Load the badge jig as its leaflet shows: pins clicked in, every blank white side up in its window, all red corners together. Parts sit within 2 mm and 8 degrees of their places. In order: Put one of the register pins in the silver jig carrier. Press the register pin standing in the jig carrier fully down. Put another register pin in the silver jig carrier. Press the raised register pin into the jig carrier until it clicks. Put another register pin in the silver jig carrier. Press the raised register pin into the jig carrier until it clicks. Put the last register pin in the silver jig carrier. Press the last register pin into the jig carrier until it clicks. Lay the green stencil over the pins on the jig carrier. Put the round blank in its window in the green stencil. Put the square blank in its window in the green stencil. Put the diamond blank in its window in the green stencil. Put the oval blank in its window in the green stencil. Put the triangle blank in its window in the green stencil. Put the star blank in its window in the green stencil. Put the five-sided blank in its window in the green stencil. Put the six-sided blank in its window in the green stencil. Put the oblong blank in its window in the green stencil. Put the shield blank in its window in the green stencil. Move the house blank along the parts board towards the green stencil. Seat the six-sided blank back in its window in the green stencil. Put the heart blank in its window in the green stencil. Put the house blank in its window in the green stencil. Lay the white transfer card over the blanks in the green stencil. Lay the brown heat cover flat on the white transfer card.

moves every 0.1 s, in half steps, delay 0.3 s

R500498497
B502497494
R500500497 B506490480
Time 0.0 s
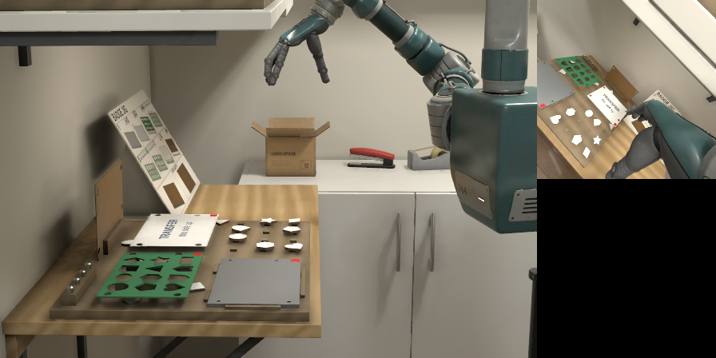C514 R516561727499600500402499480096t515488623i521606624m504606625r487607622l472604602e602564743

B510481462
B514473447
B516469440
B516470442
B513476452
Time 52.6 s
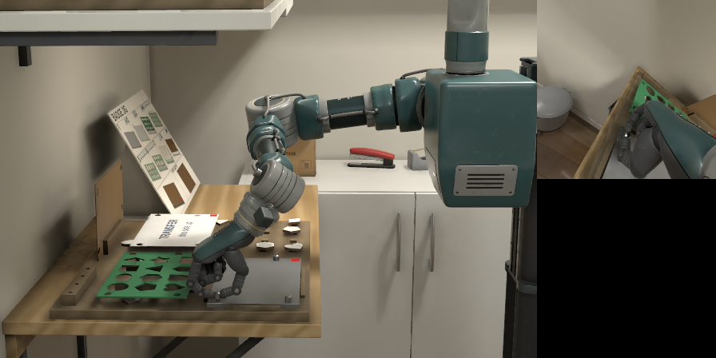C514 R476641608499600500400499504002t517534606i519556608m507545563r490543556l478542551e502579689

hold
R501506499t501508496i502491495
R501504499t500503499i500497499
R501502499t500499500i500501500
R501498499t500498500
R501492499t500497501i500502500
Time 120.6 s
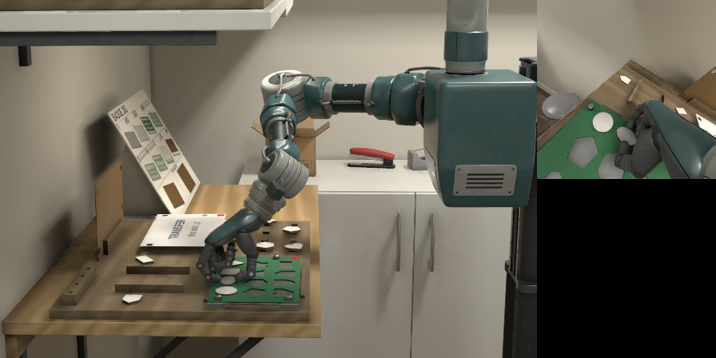C514 R480641629501598480400500497012t518527606i518566608m506544566r490542559l479541553e510570719

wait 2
Rt499501499i500498499
Rt499500500i500499500
Rt500499500i500501500
Rt500498500i500502500
Rt500497500i500503500
Rt500497500i500504500
hold
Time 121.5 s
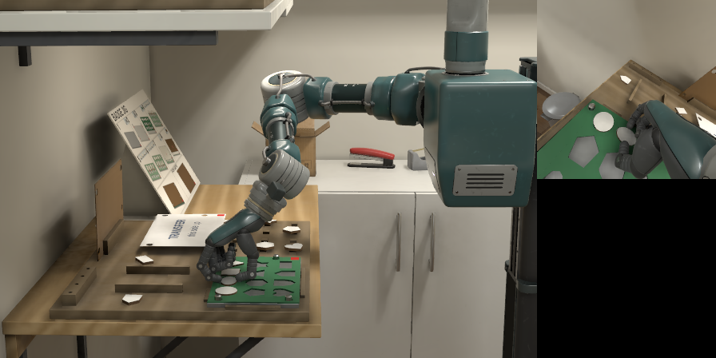C514 R481642629501598480400500497013t517527606i518566608m506544566r490542559l479541553e510571719

Ri499503500
hold
R500498497
R500492497i500501501
R501484499
R503472497m500499504r500500502l500499502
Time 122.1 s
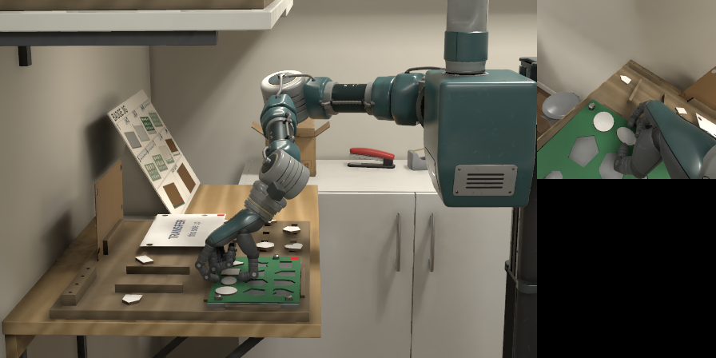C514 R481642629501598480400500497019t517524606i517570608m506544566r490542559l479541553e510571719

R501458499i500499499m500500506r500500503l500499504
R501450499m500500506r500500504e504466507
R503450497m500500504l500500503e504464507
R503458497m500500503r500500502e504470507
R501470499r500500502l500500502
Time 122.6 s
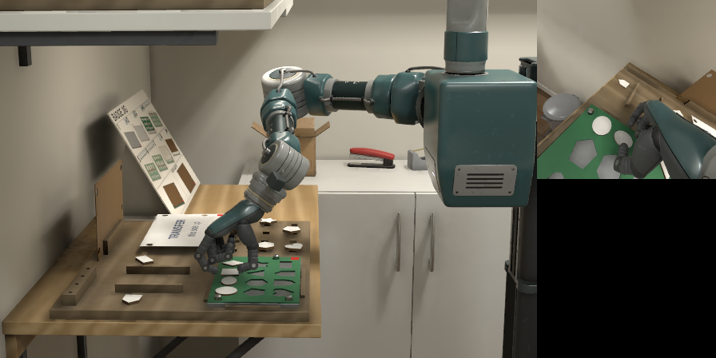C514 R480636629501598480400500497019t517524606i517571608m506543569r490542561l478540555e510568719

R501482499
Rr500499501
Rr500499501
Rl501499501
Rr500499501
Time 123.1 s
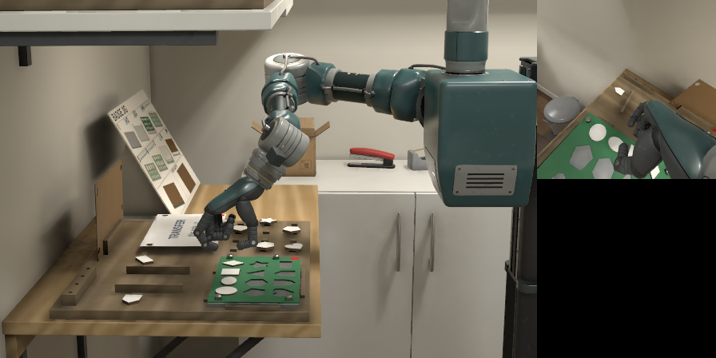C514 R481626629501598480400500497018t517524606i517570607m506544574r490542564l478540559e511561720

Rt503502501i500503502m500500501
Rt524514503i499518508m499499515r500499507l500500501
Rt543533496i502546506m497529546r498507532l500500513
Rt546551483i504563491m497581544r494547553l493522540
Rt526559470i507550485m499603516r490592535l481564537
Rt497553468i508525487m501579487r489595502l480581512
Rt487533479i507508493m501535481r499563478l484560491
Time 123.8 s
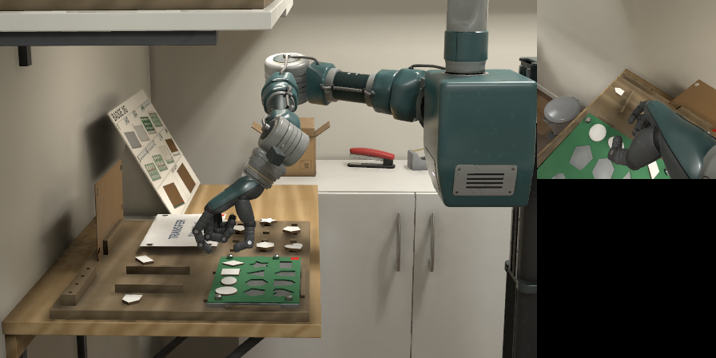C514 R481626629501598480400500497017t540535610i516590616m505544593r491539575l479538563e511561720

Rt490513492i504502498m500507494l496521490
Rt495499504i503494506m500482511r503496503l499502498
Rt493489513i502482515m500425514r504447521l503481511
Rt485482517i502476517m501396477r507403498l513440506
Rt478480514i502482512m501417443r508408456l519423474
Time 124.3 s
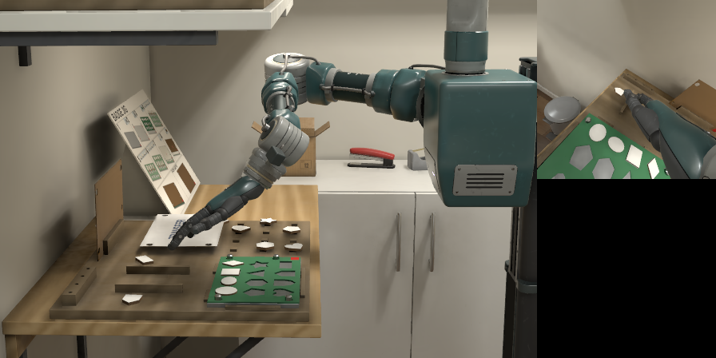C514 R481626629501598480400500497026t559602574i526640600m504647608r481642600l458617591e511561720

Rt481486508r503446441l514442453
Rt490492504i500493504r500487461l509478459
Rt497497501i499494503m500501493r501500485l503499483
Rt500498500m500501498r500501494l501501495
R503498506r500502497l500502497
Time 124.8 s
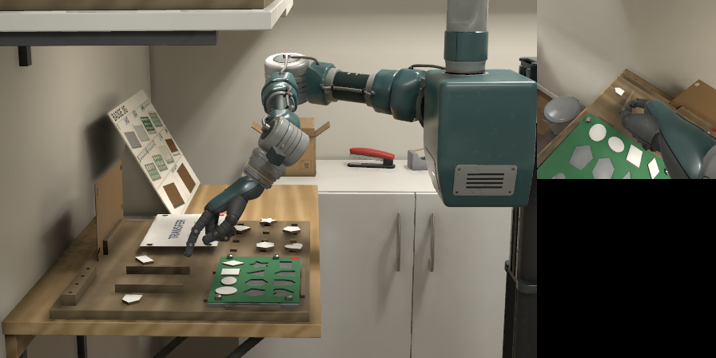C514 R481626629501598480400500497000t536582594i529616618m505539572r489537575l475537575e511561720

R505498517501502501500i500499500r500501498
R509500540503506500500l500500498
R512500564506508500500t499500500e531492550
R515500589507510499500e546490566
R518500607508514500500e561492580
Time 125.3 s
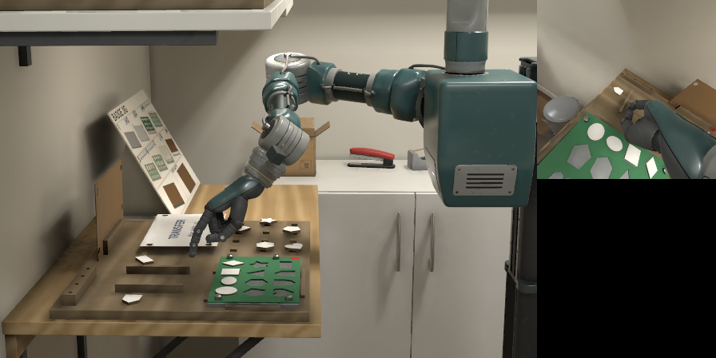C514 R481626631500598480400500497000t533578595i528610621m505541564r490538559l478538555e512561722

R519500617510516499500e572496583
R521500619510516499500e582498582
R521500619510516499500e591498580
R521500619511516498500
R519500617511514498500
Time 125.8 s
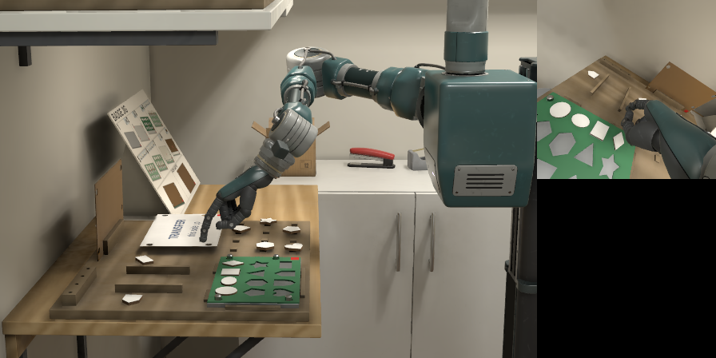C514 R484626656499599486400500508000t533578595i529610621m505541564r490538559l478537554e525559740

R519500617510514499500
R517502611509514498500
R516508599509514498500
R513516574507510499500
R510522550504506499500
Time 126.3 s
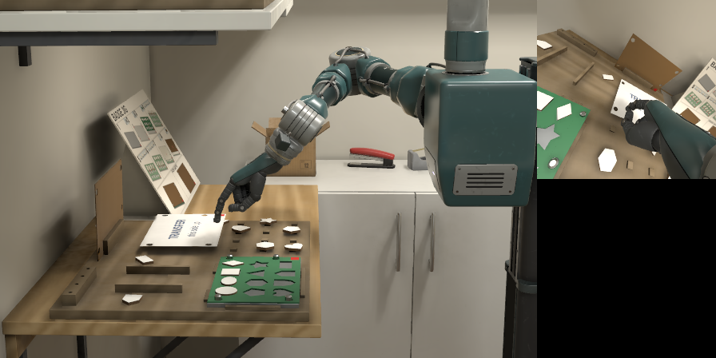C514 R489627688498600495402500522000t533578595i529610621m505541564r490538559l478537554e551561758

R506522527504504499500
R502518509
R501510499
hold
hold
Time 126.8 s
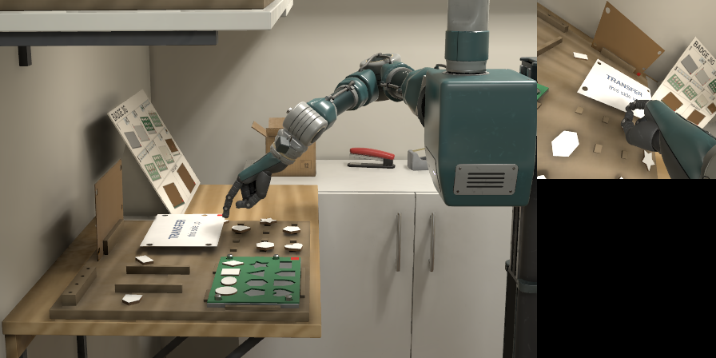C514 R492631707500600500405500530000t533578595i529610621m505541564r490538559l478537554e567565764

hold
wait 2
R502506496
R502516496
R501522499e499498499
R501524499
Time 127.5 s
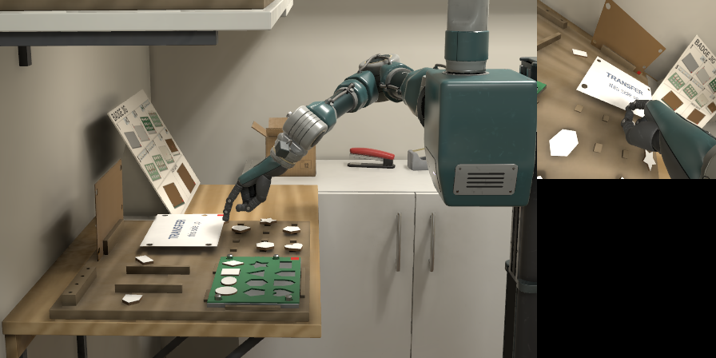C514 R492632707500600500405500530000t533578595i529610621m505541564r490538559l478537554e566566763

R496516498
R490510498
R483502499
R480500499
R479500500
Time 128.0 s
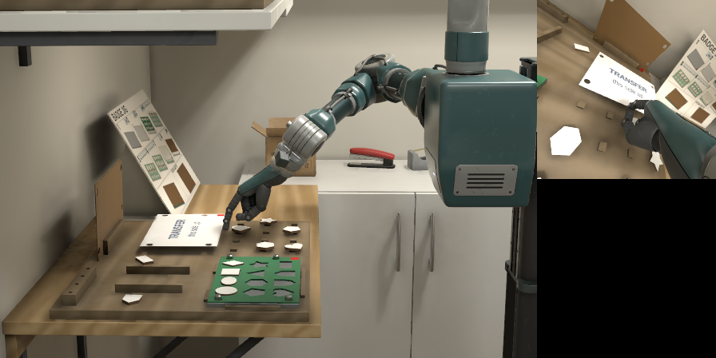C514 R492638707500600500405500530000t533578595i529610621m505541564r490538559l478537554e564566763

R480500499
R480498499
R480498499
R477498499
R479498497
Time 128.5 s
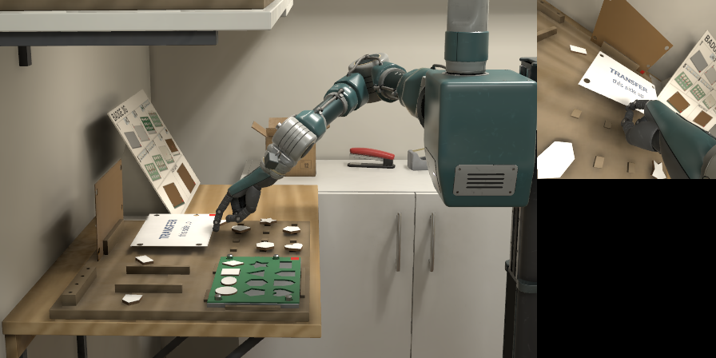C514 R486638708500600500405500530000t533578595i529610621m505541564r490538559l478537554e560565762

R480498499
R483498499
R490494498
R499488499
R504478499
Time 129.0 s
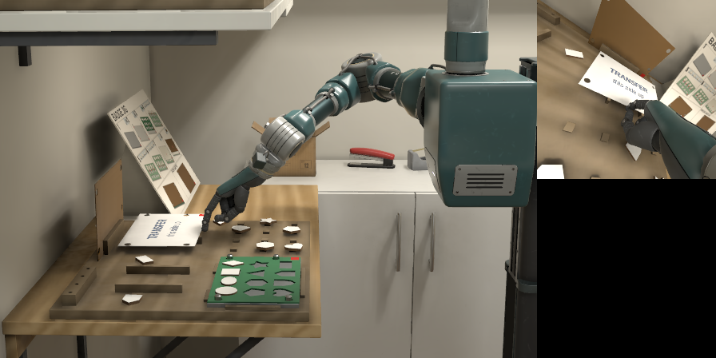C514 R480638708500600500405500530000t533578595i529610621m505541564r490538559l478537554e556565760

R506468497
R504468496e507486502
R503474497
R501486499
hold
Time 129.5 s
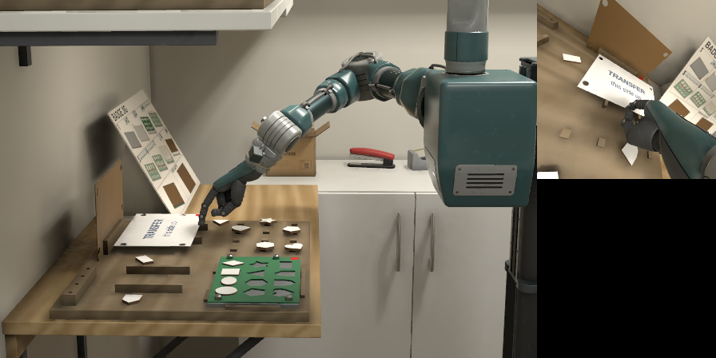C514 R479634708500600500405500530000t533578595i529610621m505541564r490538559l478537554e556564760

hold
hold
hold
R503494497
R503488497
R503482497
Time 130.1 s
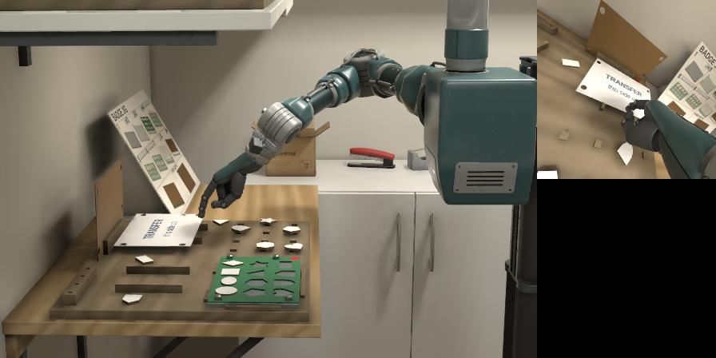C514 R479631708500600500405500530000t533578595i529610621m505541564r490538559l478537554e557562761

R501480499
R500480497
R500484497
hold
R503496497
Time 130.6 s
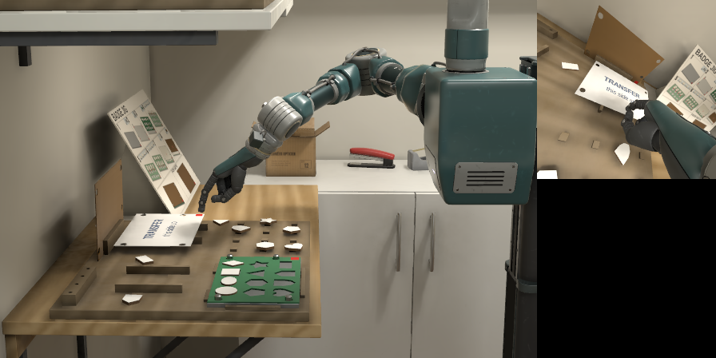C514 R479627708500600500405500530000t533578595i529610621m505541564r490538559l478537554e558561761

hold
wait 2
Rt500494508i498500501
Rt497472524i494499502m501500503r500500501l501500501
Rt491443531i491497502m501501505r500500502
Rt485422522i490495502m501502509r500501505l501501504
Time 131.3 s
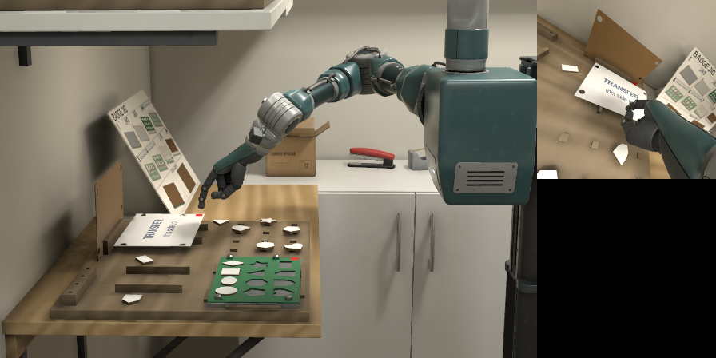C514 R479626708500600500405500530000t533578595i529610621m505541564r490538559l478537554e558561761

Rt486440508i492496501
Rt490461497m500502505
Rt495482496r500500502
Rr500501502l501501501
hold
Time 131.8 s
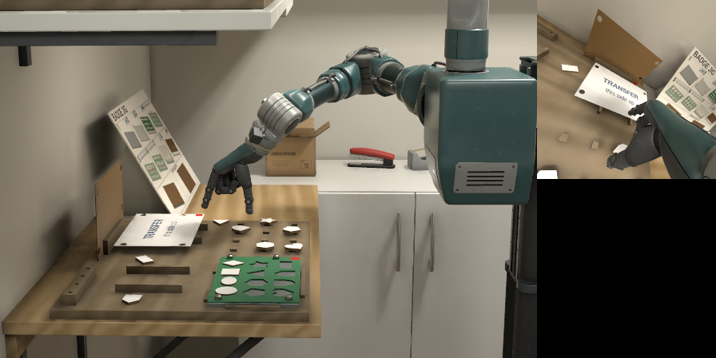C514 R479626708500600500405500530059t518500626i516606624m506542573r490539563l479538558e558561761

R501500499t500507501i500498501r500501502l500501501
R500502506500494500500t500512502i500492502r500501501
R498504518500484500500t500513501i500489501
R495508537500468500500t500511499i500488501
R490514552500454500500t500510492i500489494
R487516560500448500500t500512485i500488487
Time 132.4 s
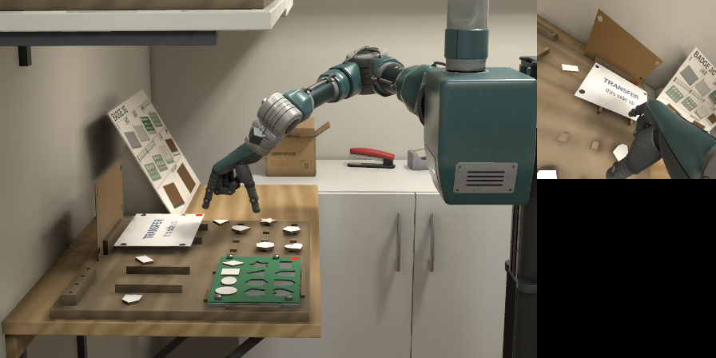C514 R479626708500600500404500529064t515494624i515603625m506543574r490540566l478539559e559561761

R487516563499446501500t501510484i501488483
R488516562499444501500t501509488i501490487
R487520560500446500500
R489522553501452501500i500496499
R489524539500464503500t500502500i500499500
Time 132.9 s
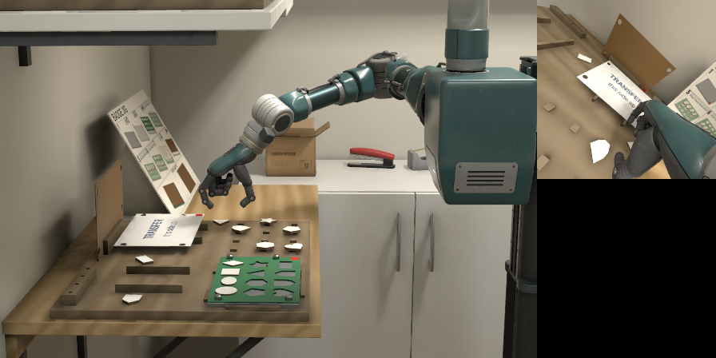C514 R476630722500600500401500489034t516513612i516581614m506543574r490540566l478539559e571564764

R494522524500476503500t500505499i501495499m500500499r500500499l501500499
R500516508501488501500t500503500i500498500m500501500r500500501l501500500
R503510500t500503499i501495499m500500499r500500499
R503504497500498500500t500498501i500501501m500500501r500500501
Rt500499500i500498500m500499500
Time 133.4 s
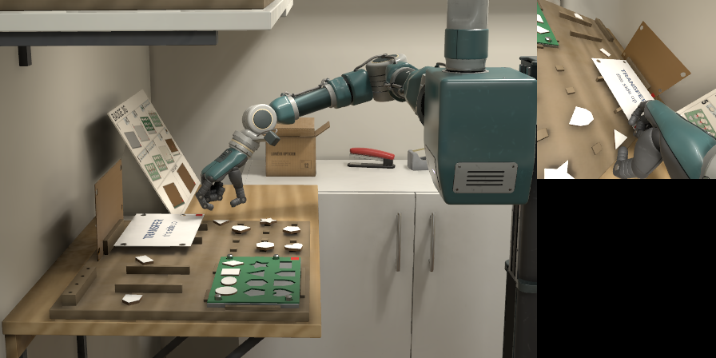C514 R473636735499600500411499453024t516519606i516574607m506543574r490540566l478539559e570566764

Ri499502501m500500501
hold
hold
hold
hold
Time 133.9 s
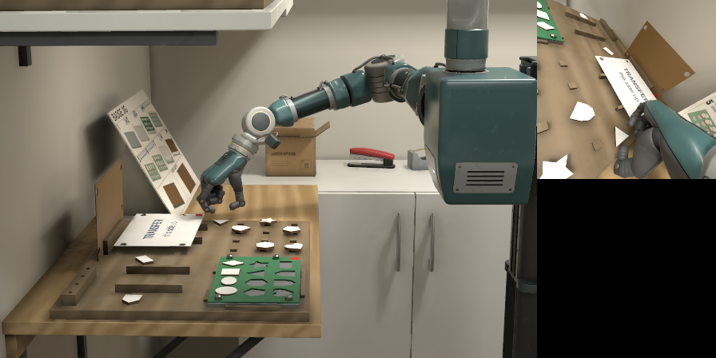C514 R473637735499600500413499451022t516521606i517572608m506543574r490540566l479539559e570566764

R503498497
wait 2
R502508496
R502518496
R503524497
R503522497
R503516497
R503512497
hold
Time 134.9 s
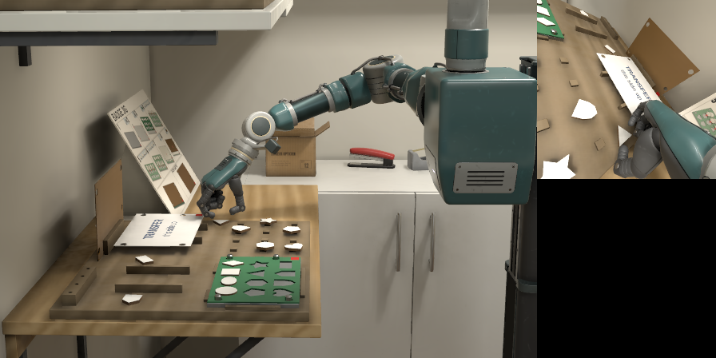C514 R473641735500600500413500451022t516521606i516573608m506543575r490540566l479539559e569566764

R502500496
hold
hold
Rt500502500i500497499
Rt501505500i501495499
Ri501495500
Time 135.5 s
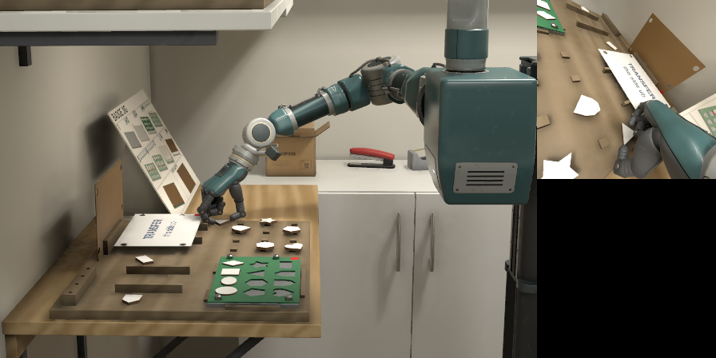C514 R473644735499600500413499451022t516521606i516573608m506543575r490540566l479539559e568567764

Ri501495500
Rt500502500
Rt500499500i500499499m500500499r500500499
Rt500502499i500497498m500500497r500500498l500500498
Rt500504498i500495497r500500497
Ri501495498m500500497r500500497l501500497
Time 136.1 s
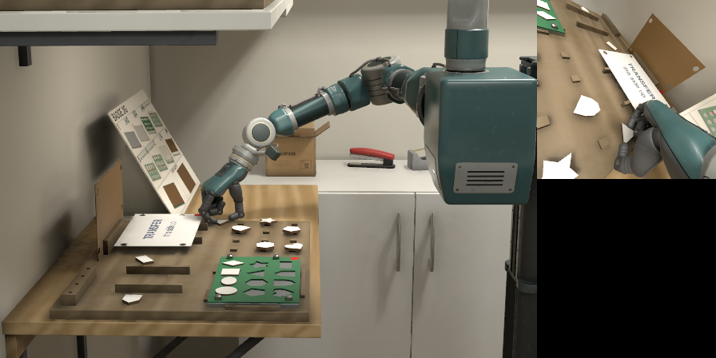C514 R473644735499600500413499451016t517524606i518567608m506543575r490540566l479539559e568567764

Rt500506498i501493498m500500497r500500497
Rm500500497r500500497l501501497
Rm500500497r500500497
Rm500500497r500500497l500500498
Rm500500497r500500497l500500498
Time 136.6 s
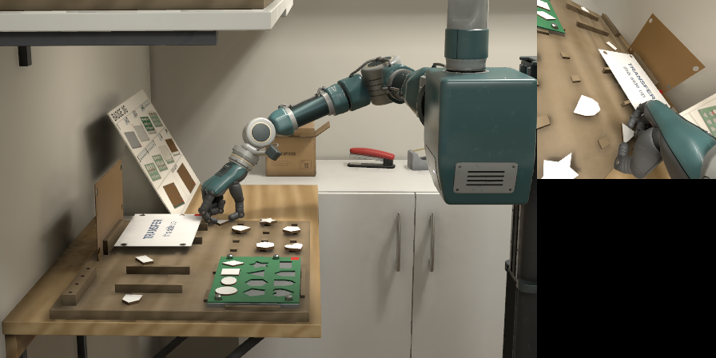C514 R473644735499600500413499451016t517525606i517568607m506544571r490540563l479539557e568567764

R503496497
R503492497m500500497r500501498l500501498
R501486499
R500480497
R502474496m500501498r499501499l500501499
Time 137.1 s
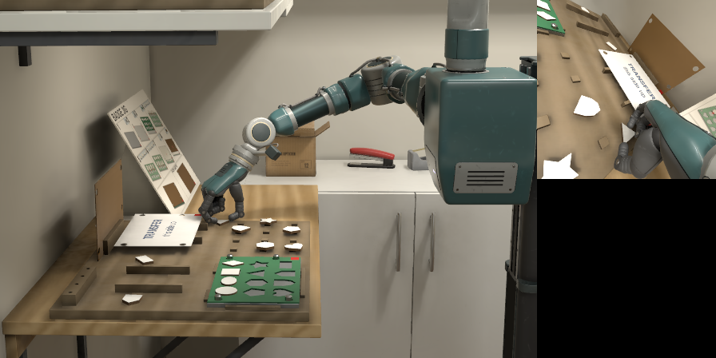C514 R473643735499600500413499451016t517525607i517567608m506544566r490540559l479540553e568567764

R503472494
R507472483500498500500
R509476465500496500500r500501499
R515482438500492500500
R522490413501486499500
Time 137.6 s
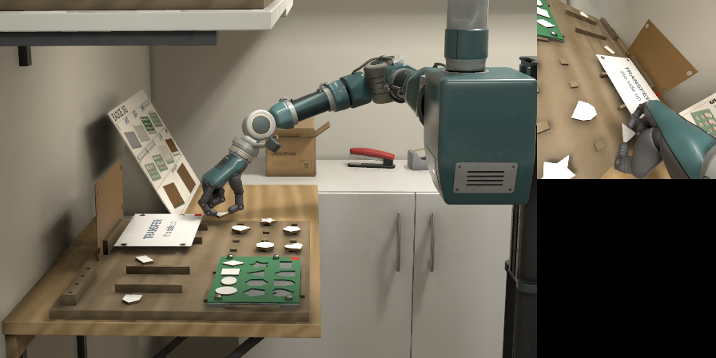C514 R473638735499600500413499451016t517525607i517567608m506544563r490541557l478541551e570566764

R527494392501484499500
R529498380500482500500
R529498374499480501500
R529498374499480501500
R531498376500482500500
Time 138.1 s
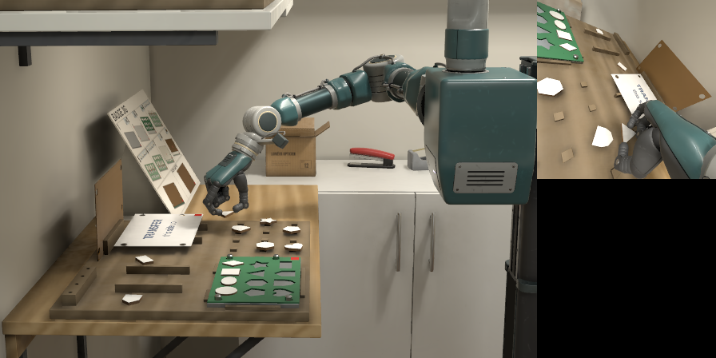C514 R477635718500600501417500444016t517525607i517567608m506545563r490542556l478542551e568566764

R531500376500482500500
R528500375500480500500
R528498375499480499500
R531498376499482499500
R530500378500482500500
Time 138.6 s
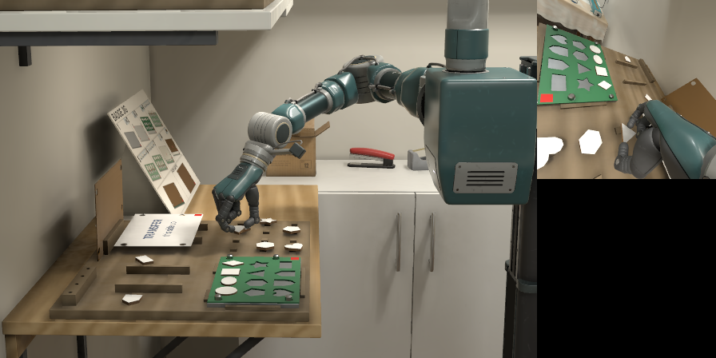C514 R484634685499600500428500430016t517525607i517567608m506545563r490542556l478542551e555566760

R527504387499482501500
R523508404499486501500
R519512429499490501500
R514516453500492500500
R506516476
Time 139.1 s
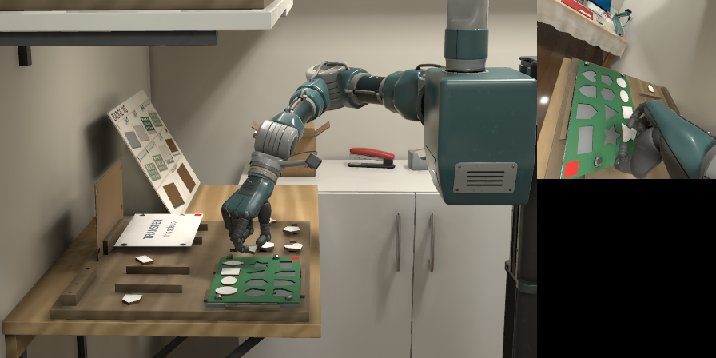C514 R491635653500600500442500419016t517525607i517567608m506545563r490542556l478542551e533568747

R503512492
R501506499
hold
hold
hold
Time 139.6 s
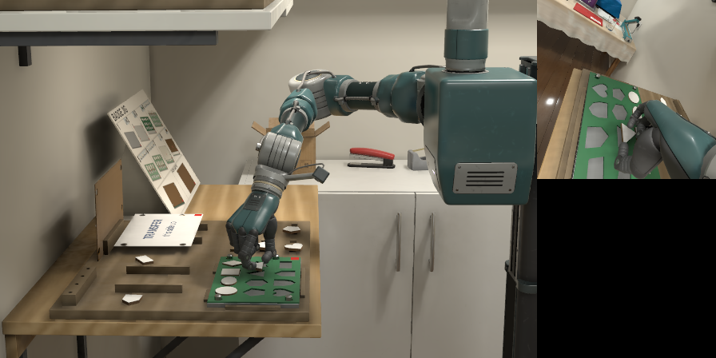C514 R494639642500600500446500416016t517525607i517567608m506545563r490542556l478542551e525572740

hold
R504502499
R504506499501498501500
R504508499
R503508497
R503508497
R501506499
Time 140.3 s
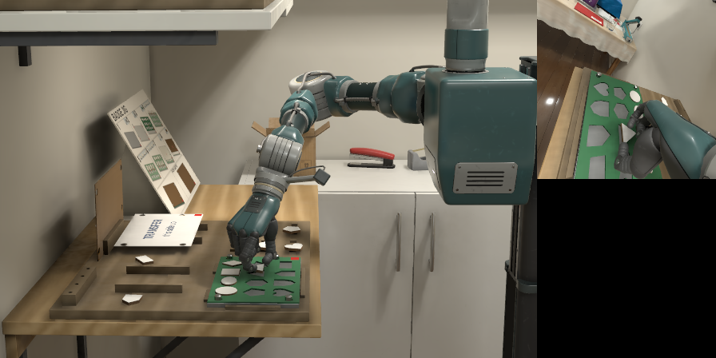C514 R494640642499600500447500415016t517525607i517567608m506545563r490542556l478542551e526573740

R501504499
R503504497
hold
hold
hold
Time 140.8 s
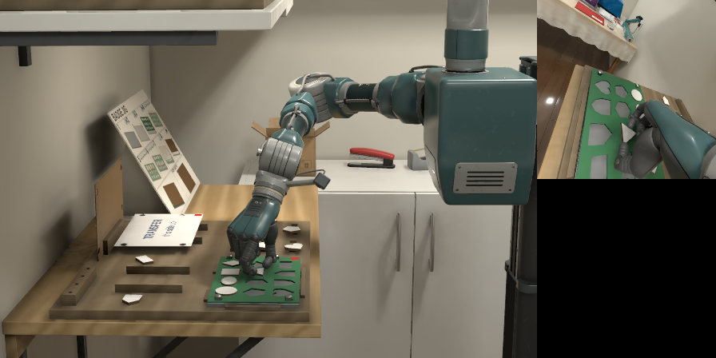C514 R494641642499600500447500415016t517525607i517567608m506545563r490542556l478542551e526574740

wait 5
R501502499
hold
hold
Rt499503499i500496499
R501500499t499500500i500499500
Rt500499500i500501500
Rt500498500i500502500
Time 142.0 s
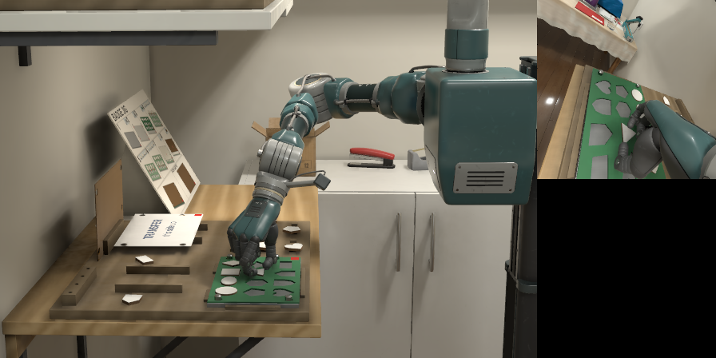C514 R494642642499600500447500415016t517525607i517567608m506545563r490542556l478542551e526574740

Rt500497500i500503500
Rt500497500i500504500
Ri499504500
hold
hold
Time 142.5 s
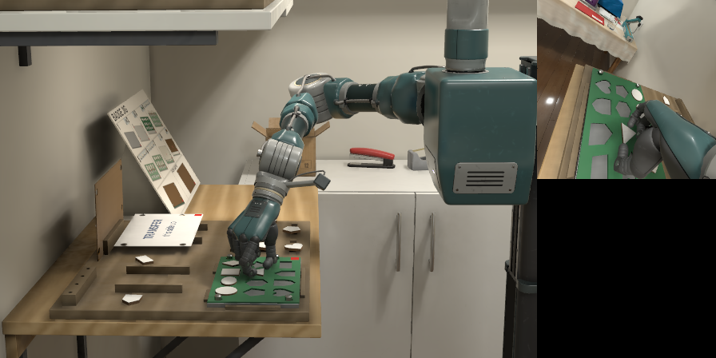C514 R494642642499600500447500415019t517523607i517569607m506545563r490542556l478542551e526574740

hold
R503494497
R503486500i500501501
R502480511500498500500m500499503r500499502l500499501
R503476527500494500500i500499500m500499507r500499504l501497503
R503478554500490500500i500499500m500499509l500498505
R504482582500486500500r500499506
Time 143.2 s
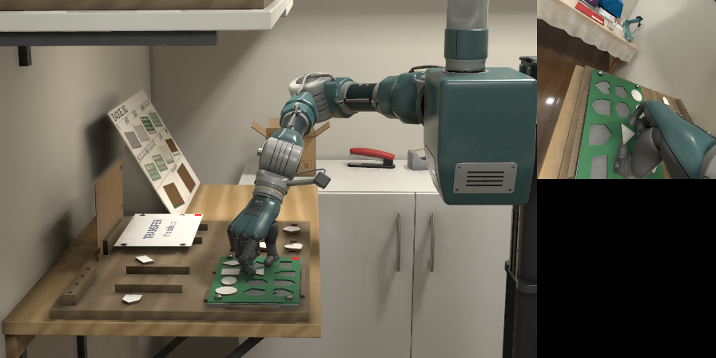C514 R494640642499600500447500415022t517521607i517573607m506545563r490542556l478542551e526573740

R506486605500484500500m500500505
R505490616500482500500r500500504l501500502
R503492623500480500500r500500502l501500502
R505494625500478500500m500500501r500500502
R505494625501478499500l500500502e582498531
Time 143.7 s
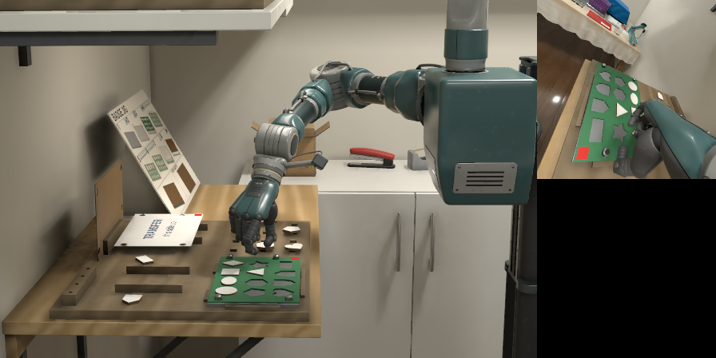C514 R495635660499600500456500410022t517521607i517572608m506543572r490540563l478539556e540568752

R505494625501478499500l500500502e568496522
R503492623501478499500
R505492625501478499500
R505494622503478500500
R505500614503480500500
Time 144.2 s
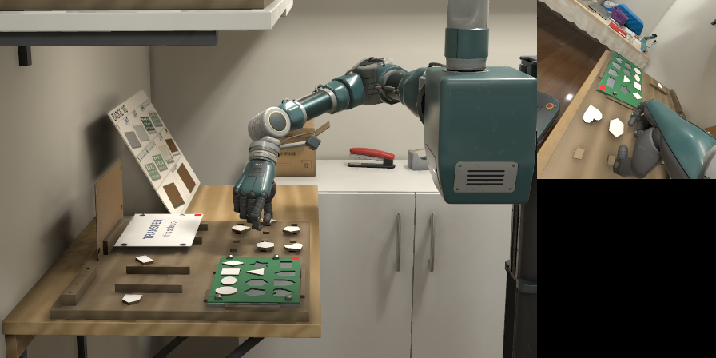C514 R496634694499600500473499404021t517521607i517572608m506543574r490540566l479539559e564567763

R504506594501484499500
R502512568501488499500
R502514538501492499500
R502512514
R503510503
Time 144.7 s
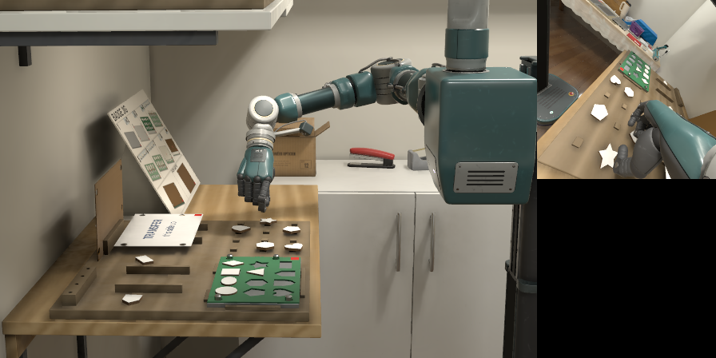C514 R497633724499600499490499401021t517521607i517572608m506543574r490540566l479539560e573568765

hold
hold
R500498497501500501500
hold
hold
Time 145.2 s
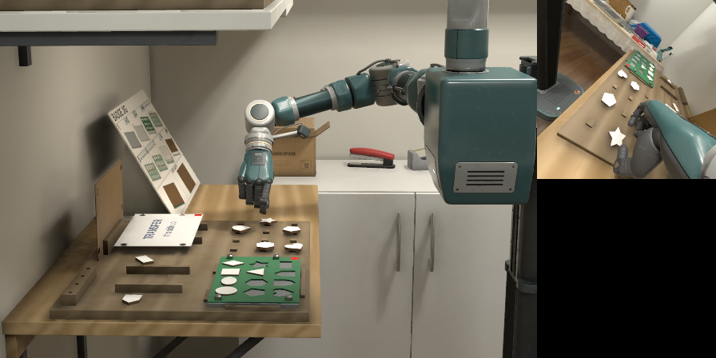C514 R497636730499600500494500400021t517521607i517572608m506543574r490540566l479539560e572568765

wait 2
R501508499t500503500i501497500
R501518499t499503499i500497499
R501524499t500508498i501493498m500500498r500500498l500500498
R501524499t500502500i500499500m500501500r500500501l501500500
R503518497t501504499i501495499m500500499r500500499l500500499
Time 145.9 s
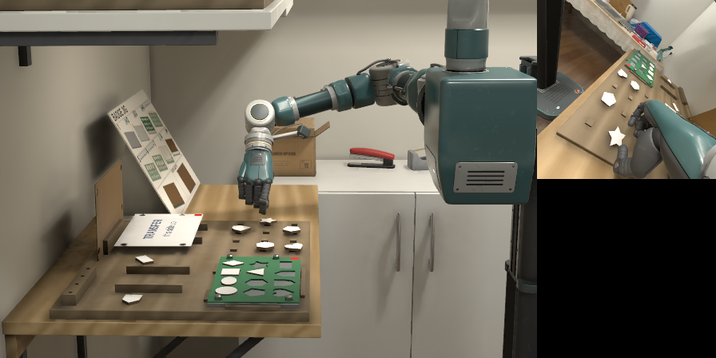C514 R496637730499600500494500400021t517521607i517572608m506543574r490540566l479539560e572568765

R503510497t500498501i500502501m500500501r500500501l500500501
R503504497t500500499i500498500
Rt500498501i500502501m500500501
Ri500501500
hold
